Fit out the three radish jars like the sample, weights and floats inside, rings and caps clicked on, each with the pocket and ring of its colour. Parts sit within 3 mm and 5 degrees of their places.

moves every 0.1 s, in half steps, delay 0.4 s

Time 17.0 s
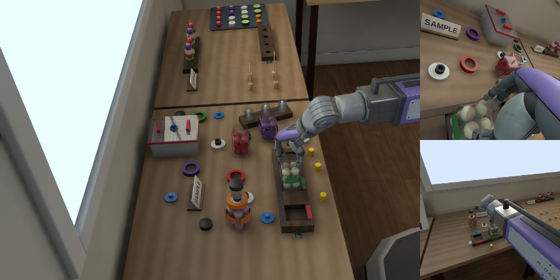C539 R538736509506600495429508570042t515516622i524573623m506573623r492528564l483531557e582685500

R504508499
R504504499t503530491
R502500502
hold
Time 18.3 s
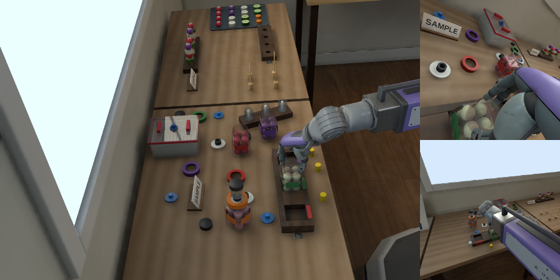C539 R539739508501600500429501570044t516515622i524574623m506574623r492528564l482531557e585689497

R500492502i499508500m500508500l500499505
R502488500t499499500i499506500r499502509l500501507
R502476500t499502500i500502500l500500508
R500466500r500501505l500502508
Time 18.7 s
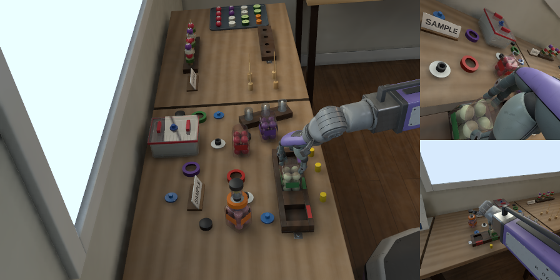C539 R539739508501600500429501570049t516512622i524576623m506576623r492528565l483531556e585689497

R492466491500508500500r500501503
R484470479500516500500r500501503l500502505
R472484460500526500500l500501502
R464496448500534500500l500501502
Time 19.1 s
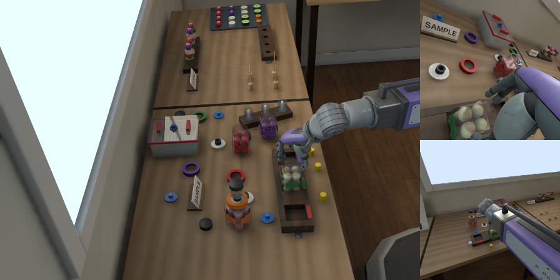C539 R539736508501600500429501570057t515511622i524583623m506583623r491530574l482531564e586687497

R457508443500540502500l500500502
R459518443500540500500
R459528443500540500500
R459534445500538500500
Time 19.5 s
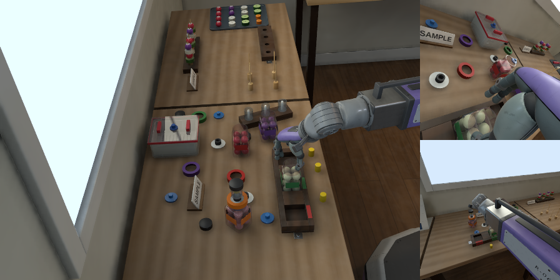C539 R535731502500600500439501579056t515511622i524583623m506583623r491531577l482532569e580682492

R459548445500538500500
R462562448500534500500
R472570460500526500500
R483570477500516500500
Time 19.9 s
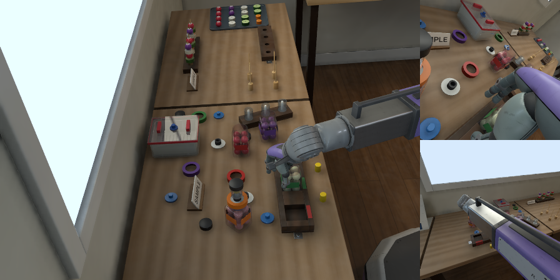C539 R526736490500600500464500593056t515512622i524583623m506583623r491531578l482532570e565685477

R495556493500508500500
R500536500
R502516502
R500504502498500500500
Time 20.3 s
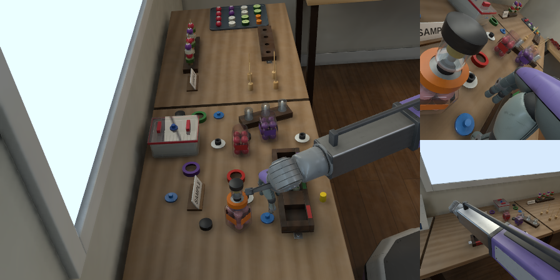C539 R519749481500600501485499599056t515512622i524583623m506583623r491531578l482532570e551696464

R500498502
hold
hold
R502506502t500504500m500496500
